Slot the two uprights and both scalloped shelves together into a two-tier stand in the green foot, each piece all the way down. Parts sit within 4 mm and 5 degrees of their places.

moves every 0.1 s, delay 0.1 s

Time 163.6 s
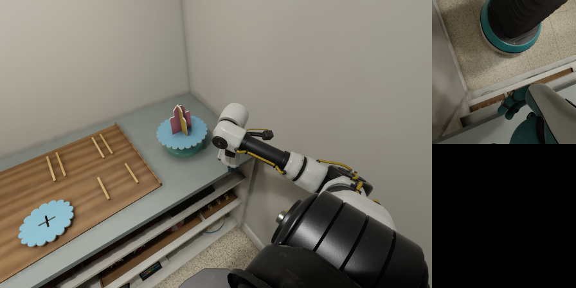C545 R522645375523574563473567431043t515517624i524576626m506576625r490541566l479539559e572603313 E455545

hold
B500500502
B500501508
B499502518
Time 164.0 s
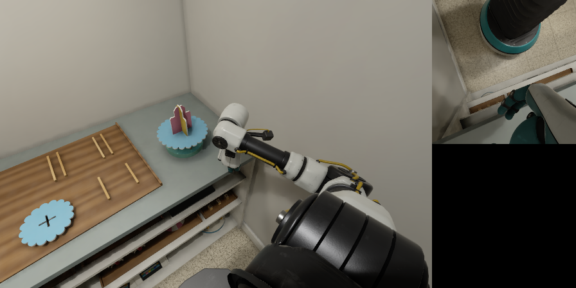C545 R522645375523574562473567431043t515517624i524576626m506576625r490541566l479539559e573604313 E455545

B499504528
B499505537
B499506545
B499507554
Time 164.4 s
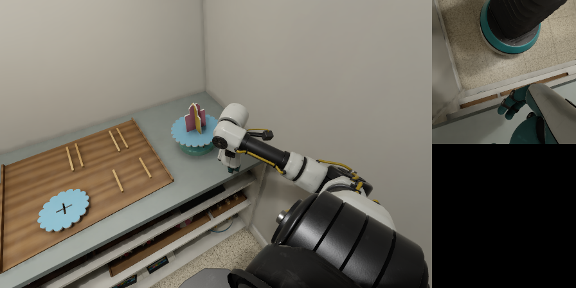C545 R521645375523574563473567431043t515517624i524576626m506576625r490541566l479539559e574604312 E455545

B498508560
B498509567
B498510573
B498511578
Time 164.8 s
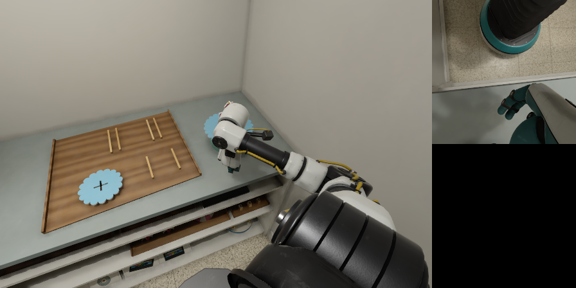C545 R521645375523574563473567431043t515517624i524576626m506576625r490541566l479539559e575604311 E455545

B497511580
B497511582
B497511584
B497511585
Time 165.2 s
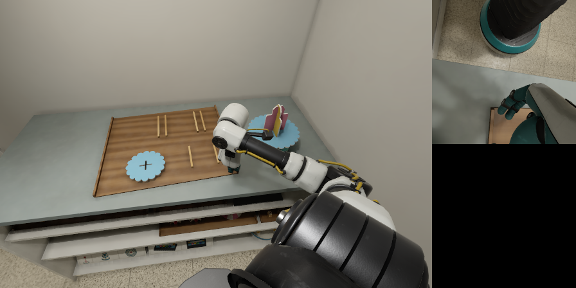C545 R522645375524574562473567431043t515517624i524576626m506576625r490541566l479539559e575604311 E455545

B497511583
B497511581
B498510576
B498509571
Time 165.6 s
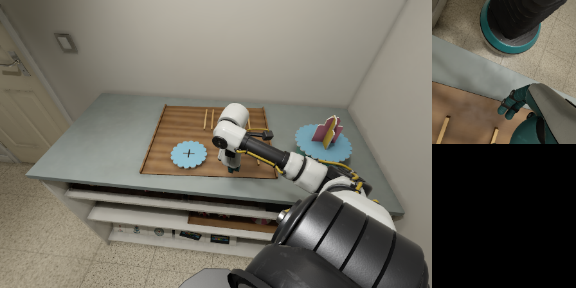C545 R522645375524574562473567431043t515517624i524576626m506576625r490541566l479539559e575604311 E455545

B498509565
B498508559
B499507552
B499506544
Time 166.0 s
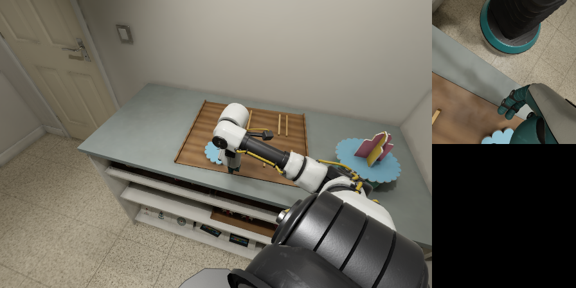C545 R522645375524574562473567431043t515517624i524576626m506576625r490541566l479539559e574604312 E455545

B499505535
B499503526
B499502516
hold
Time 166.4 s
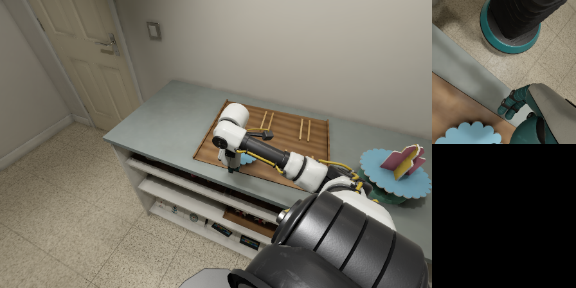C545 R522645375524574563473567431043t515517624i524576626m506576625r490541566l479539559e573604313 E455545

hold
hold
hold
hold
R499509506499500500500
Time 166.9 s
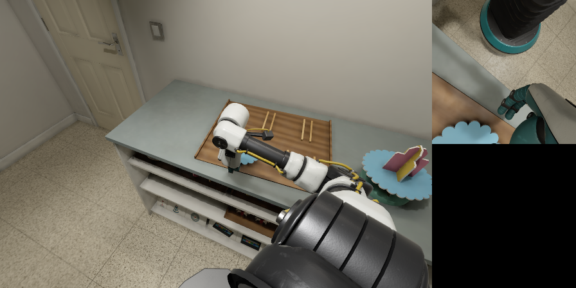C545 R522645375523574563473567431043t515517624i524576626m506576625r490541566l479539559e572603313 E455545

R500520512498500500500
R500527515
R501525515498500500500
R501522512
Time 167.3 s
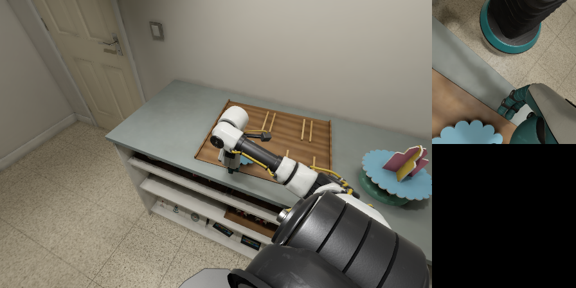C545 R522652379523576561473565429043t515517624i524576626m506576625r490541566l479539559e566610311 E455545

R502517509
R502510507
R503504508
R505500513
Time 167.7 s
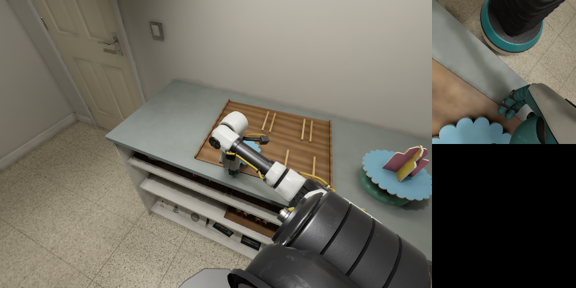C545 R523660383523577560473564428043t515517624i524576626m506576625r490541566l479539559e560614310 E455545

R507499519
R509499524
R509499525
R509499524
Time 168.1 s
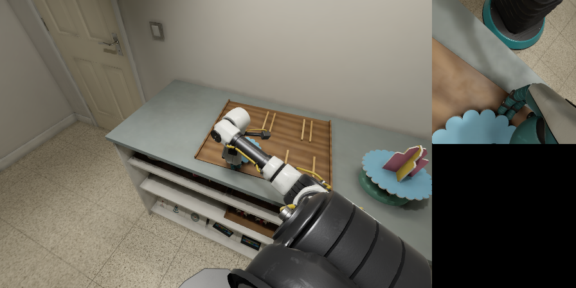C545 R526660391523577560473564428043t515517624i524576626m506576625r490541566l479539559e557613314 E455545

R509499523
R509499523m500501500
R508499522
R505499514m500502501
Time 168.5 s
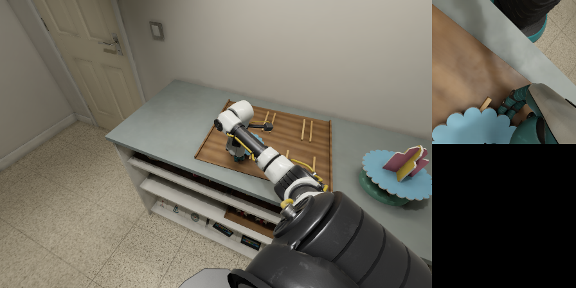C545 R530661401523577560473564428043t515517624i524576626m506575625r490541566l479539559e552610319 E455545

hold
hold
R500499499
Ri500499500m499500500
R499499498503500499500t501505499i500497499m500497499
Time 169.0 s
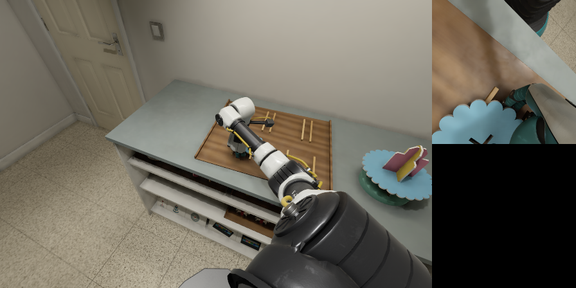C545 R531660405523577560473564428043t515517624i524576626m506576626r490541566l479539559e549609321 E455545

R498499496505500498500t501511499i499494499m500495499r500500497l500500498
R498499494507500498500t501515498i499492499m500493498
R498499494507500498500r500500497l501500497
R498499494506500497500t501510498i500493499m500494499r500500497l501501497
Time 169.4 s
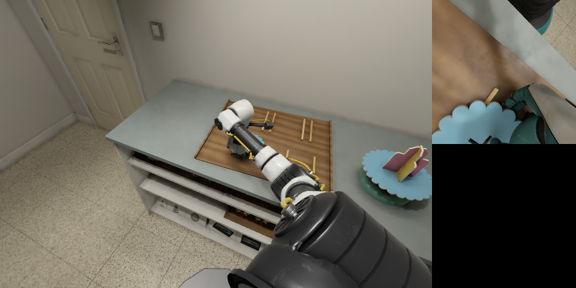C545 R531661404524573564474568432028t516527623i523570625m506571624r490541564l479539558e551611319 E455545

R497499495506500497500t500505499
R497499495506500498500t500506499i500495499m500495500r500500497l500500498
R498499495506499498500t499495503i501499501m500499502r500500505l499499504
R499498495506500498500t499495503m500499502
